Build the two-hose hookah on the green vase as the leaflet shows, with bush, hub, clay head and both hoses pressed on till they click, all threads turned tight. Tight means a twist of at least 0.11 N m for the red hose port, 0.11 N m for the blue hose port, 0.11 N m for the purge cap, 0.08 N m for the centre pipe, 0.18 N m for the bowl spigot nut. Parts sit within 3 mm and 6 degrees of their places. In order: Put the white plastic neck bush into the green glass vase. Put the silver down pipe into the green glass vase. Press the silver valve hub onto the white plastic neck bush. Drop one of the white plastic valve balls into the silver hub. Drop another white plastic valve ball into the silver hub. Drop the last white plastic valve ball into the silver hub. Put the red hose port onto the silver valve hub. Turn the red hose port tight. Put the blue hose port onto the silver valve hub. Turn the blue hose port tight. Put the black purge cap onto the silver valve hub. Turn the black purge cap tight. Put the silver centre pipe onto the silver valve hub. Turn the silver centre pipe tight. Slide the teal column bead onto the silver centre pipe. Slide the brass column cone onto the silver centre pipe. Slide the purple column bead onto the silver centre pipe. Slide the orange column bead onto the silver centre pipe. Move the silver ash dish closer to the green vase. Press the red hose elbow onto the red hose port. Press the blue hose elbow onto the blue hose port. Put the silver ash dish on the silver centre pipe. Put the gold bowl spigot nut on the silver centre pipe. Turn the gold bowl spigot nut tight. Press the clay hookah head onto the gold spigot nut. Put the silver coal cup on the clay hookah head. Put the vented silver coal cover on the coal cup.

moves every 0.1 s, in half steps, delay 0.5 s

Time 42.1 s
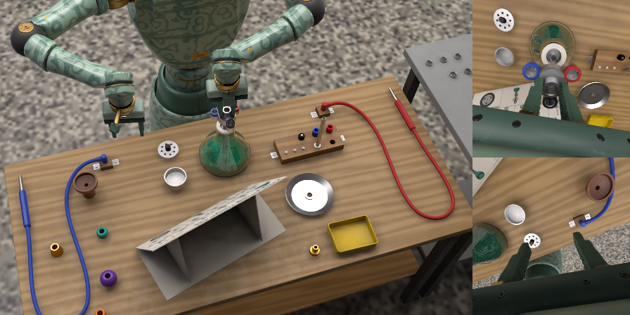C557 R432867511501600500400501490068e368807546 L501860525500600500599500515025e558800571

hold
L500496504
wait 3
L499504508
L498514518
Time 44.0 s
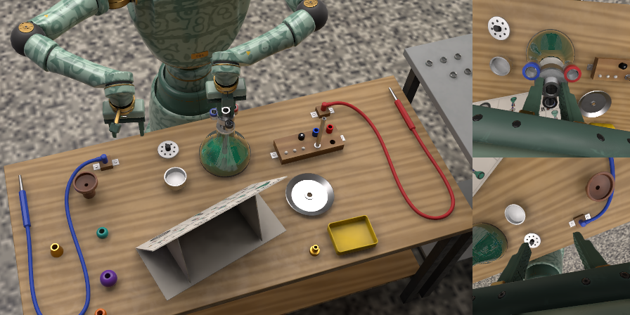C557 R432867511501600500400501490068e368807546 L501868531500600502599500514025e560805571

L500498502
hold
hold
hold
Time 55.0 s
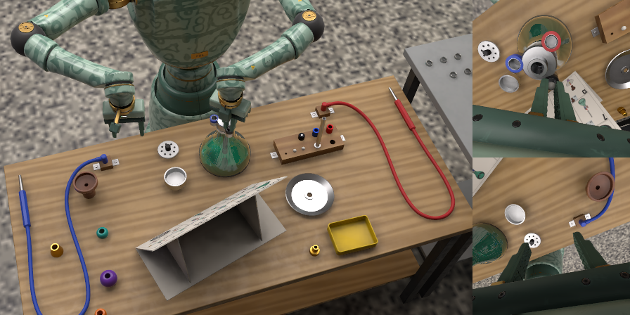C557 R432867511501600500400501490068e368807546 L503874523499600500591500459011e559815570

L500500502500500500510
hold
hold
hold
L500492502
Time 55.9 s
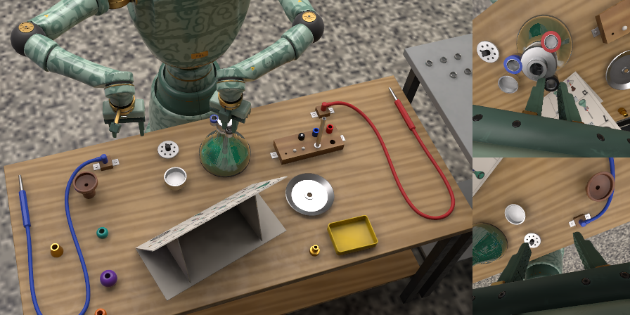C557 R432867511501600500400501490068e368807546 L504875523499600500591500459021e559816570

L587532518502510500500
L595560519502514500500
L595570519500514500500
L591572519500512498500
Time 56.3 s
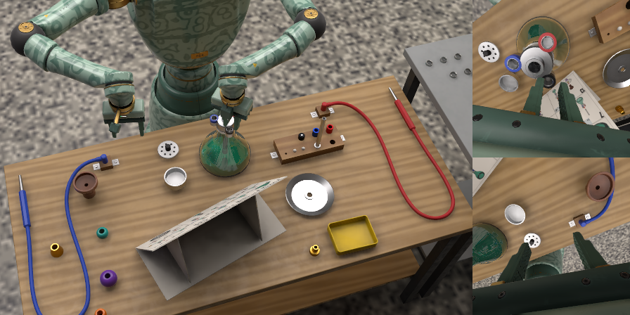C557 R432867511501600500400501490068e368807546 L508871524499600499590500457024e563813572

L587574518502512498500
L587576518502512500500
L587578518500512500500
L578576515500510500500
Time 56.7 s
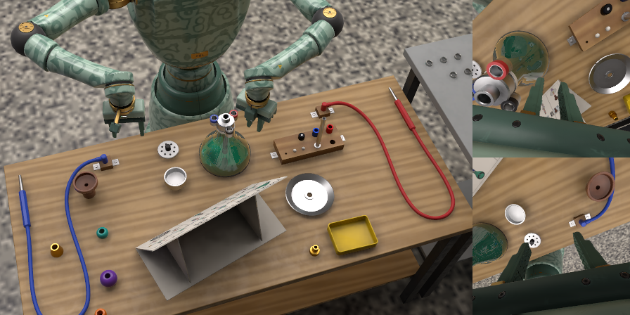C557 R432867511501600500400501490068e368807546 L528882527499600500586501448024e578821581

L562570513500508500500
L541556509498506498500
L523538505498504498500
L508520503
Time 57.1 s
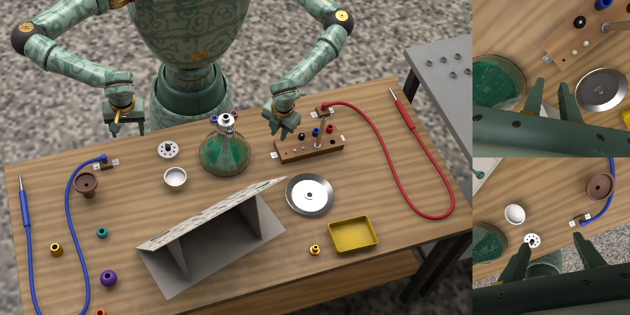C557 R432867511501600500400501490068e368807546 L547899531499600500580501440024e587832591

L502506502
hold
hold
hold
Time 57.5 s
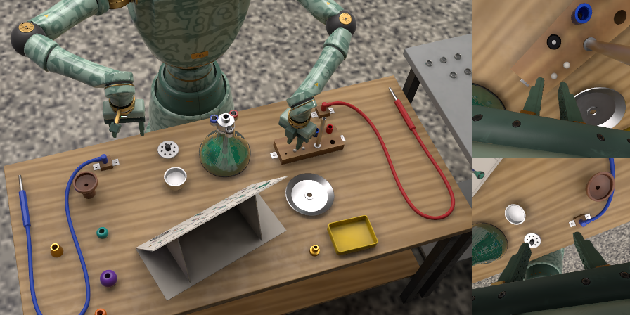C557 R432867511501600500400501490068e368807546 L558912533500600500577500437024e589839596

hold
L498498498
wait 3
L500510500
L500520500
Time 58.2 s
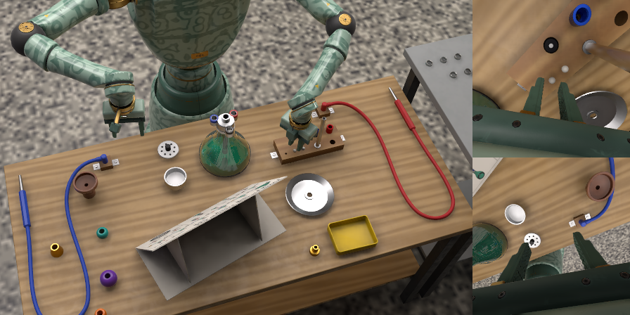C557 R432867511501600500400501490068e368807546 L558913533500600500577500436024e589839596

L500524500
L500522498
L502516500500500500500
L500510500
hold
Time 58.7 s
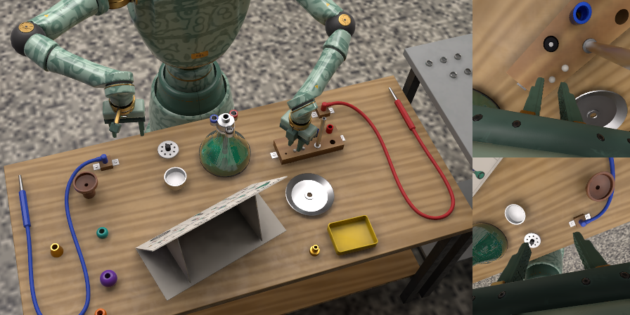C557 R432867511501600500400501490068e368807546 L558914533500600500577500437024e588841596

L500500500500500500497
L500498502
L500498502500500500497
hold
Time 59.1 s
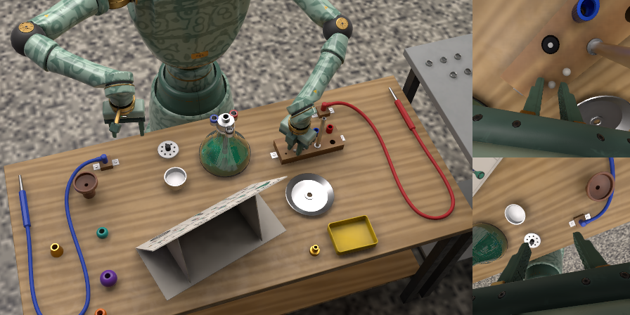C557 R432867511501600500400501490068e368807546 L558919532500600500577500437024e587843595

L500498500500500500497
hold
L500500500500500500497
hold
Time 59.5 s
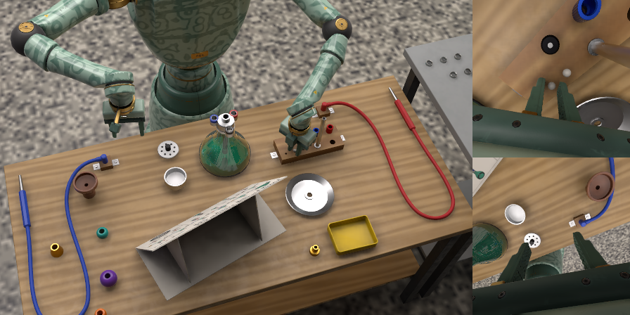C557 R432867511501600500400501490068e368807546 L558919532500600500577500437018e587843595

L500500502500500500497
hold
L500496502
L498486502
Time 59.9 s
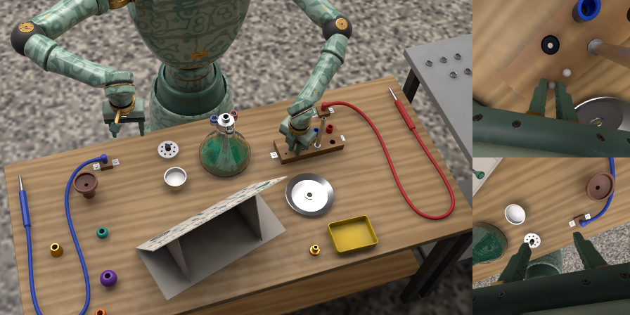C557 R432867511501600500400501490068e368807546 L558919532500600500577500437012e587843595

L496470500
L486446502
L472424503
L448412506
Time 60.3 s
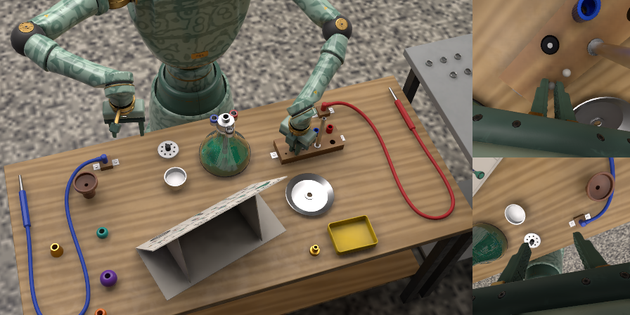C557 R432867511501600500400501490068e368807546 L558919532500600500577500437011e587843595

L429408509
L416410508
L412412509
L411414511
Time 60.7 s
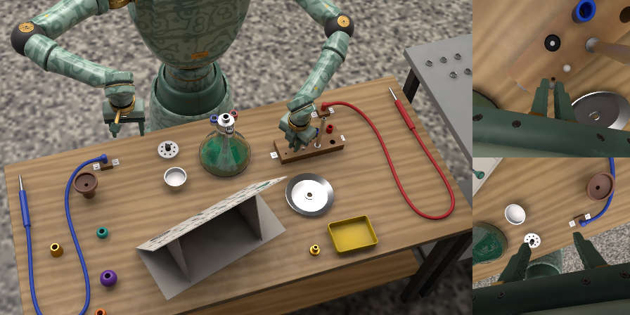C557 R432867511501600500400501490068e368807546 L556910533500600500577500437011e589837595

L409414511500500500500
L406418509
L405424511
L413452511
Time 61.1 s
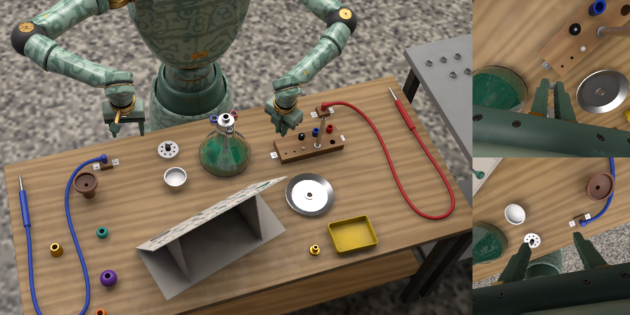C557 R432867511501600500400501490068e368807546 L540890534500600500577500436011e586826588

L425486509
L454510505
L482520502
L496516502
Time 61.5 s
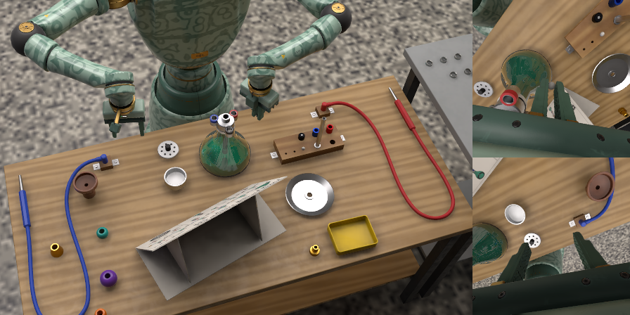C557 R432867511500600500400500490068e368807546 L520872536500600500577500436011e576813579

hold
hold
hold
L502504500
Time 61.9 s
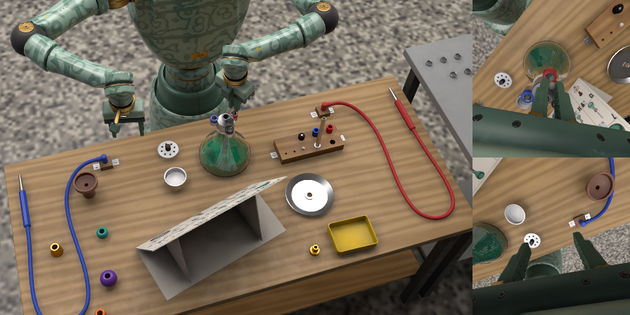C557 R432867511501600500400501490068e368807546 L506870538500600500577500437011e569812575

L502510502
L500512502
L500510502
L500508502
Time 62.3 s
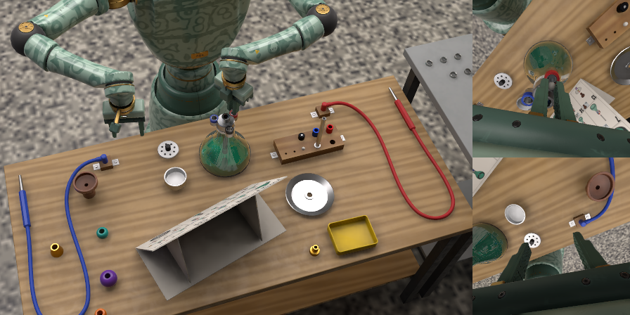C557 R432867511501600500400501490068e368807546 L506871538500600500577500436011e569813575

L500506500
L500504500
L500504502
hold
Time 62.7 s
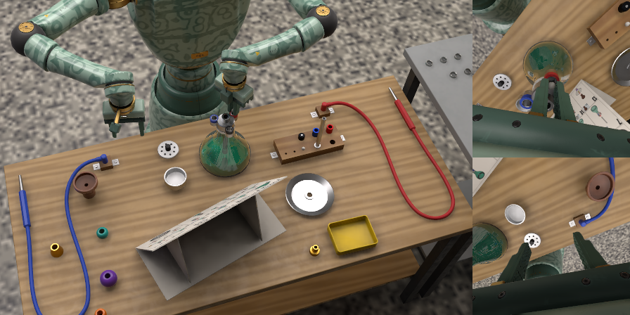C557 R432867511501600500400501490068e368807546 L506874538500600500577500436011e569815575

hold
hold
hold
hold
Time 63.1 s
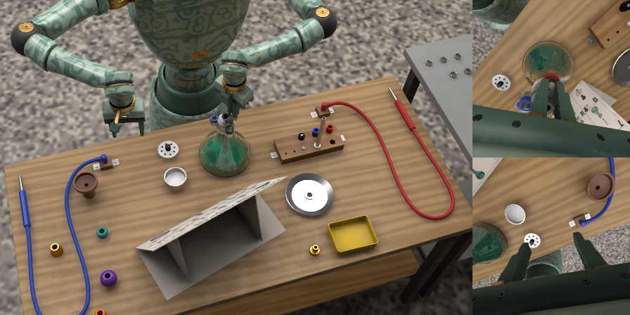C557 R432867511501600500400501490068e368807546 L506875538500600500577500436011e569815575

hold
L500500502
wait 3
L500498502498500500510
hold
L500498500500500500500
hold
L500494500
L500482502
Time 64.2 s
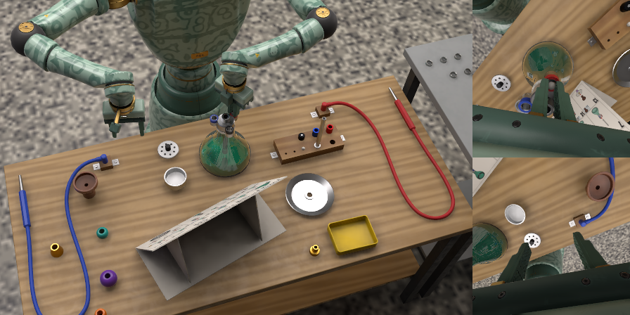C557 R432867511501600500400501490068e368807546 L507875538500600500577500436011e569816575

L516478502502500498503
L546484500504500498500e528496517
L576506499506500497500
L596534496505500495500
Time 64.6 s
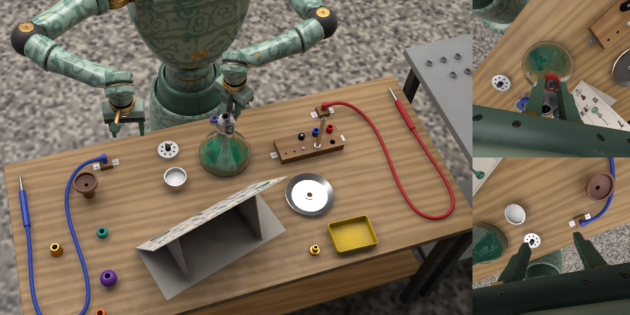C557 R432867511501600500400501490068e368807546 L507875538500600500577500436021e569815575

L604554496503500496500
L602560498503500496500
L600562498505500495500
L598566496505500495500
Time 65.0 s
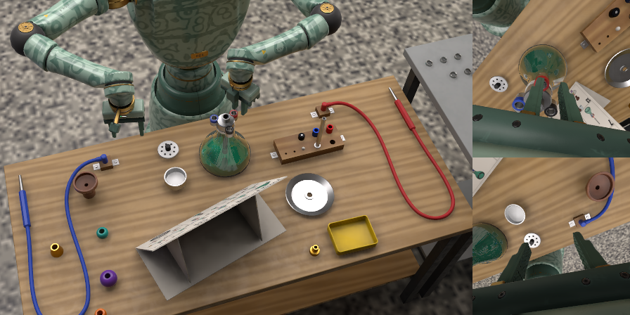C557 R432867511501600500400501490068e368807546 L516873538501600502577500436024e575815578

L596572496503500496500
L592574497503500496500
L582574498503500496500
L564570498503500496500
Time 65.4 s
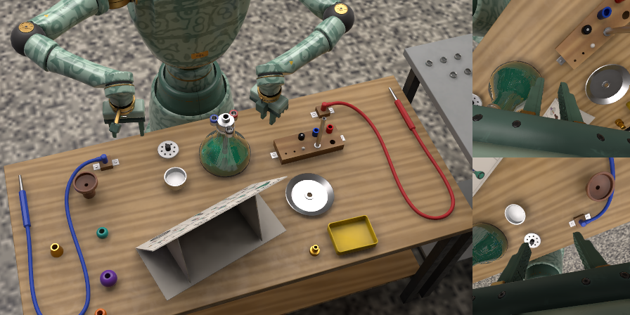C557 R432867511501600500400501490068e368807546 L539886537504600506577500436024e585823587

L540558497
L518540498500500498500
L506522499500500498500
L500508500
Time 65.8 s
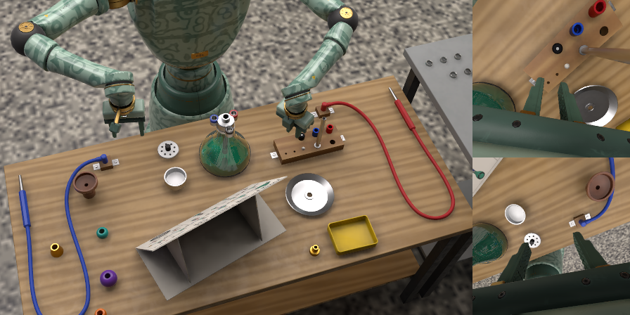C557 R432867511501600500400501490068e368807546 L560902536507599509577501436024e589832593

hold
hold
hold
L500508500
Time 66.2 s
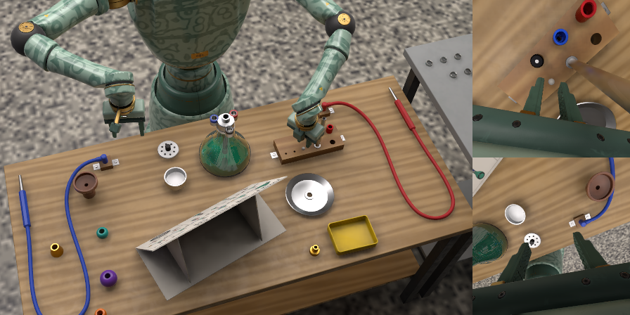C557 R432867511501600500400501490068e368807546 L566912536508599511577501436024e588838594

L500518500
L500524500
L500524498
L500516498
L500508500
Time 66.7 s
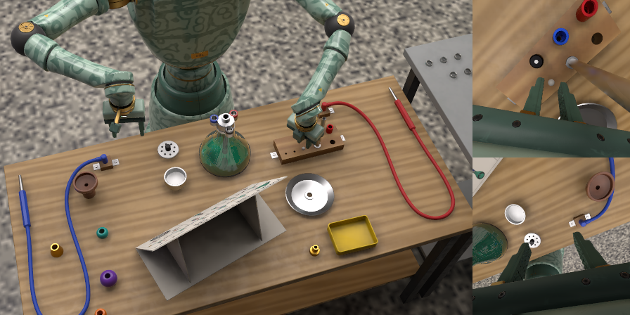C557 R432867511501600500400501490068e368807546 L565913535509599511577500436024e588838594

hold
L500500502498500500497
hold
L500500500500500500497
